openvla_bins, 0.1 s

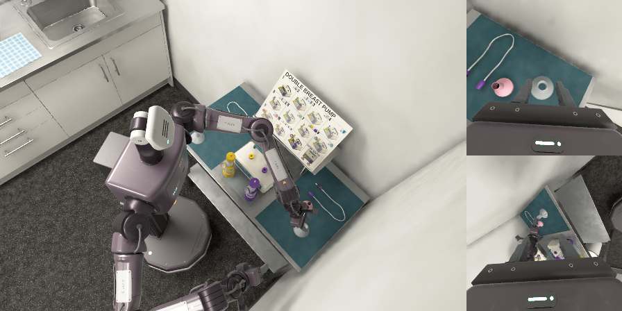R 89 413 1152, 51 -3 86, -82 28 50, 59. L 344 321 1475, 47 57 67, -37 82 -43, 48. Base. Camera 1553, 7 -44 -90

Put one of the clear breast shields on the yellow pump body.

128 128 128 128 128 128 138 127 131 137 128 128 128 112 128 128 128
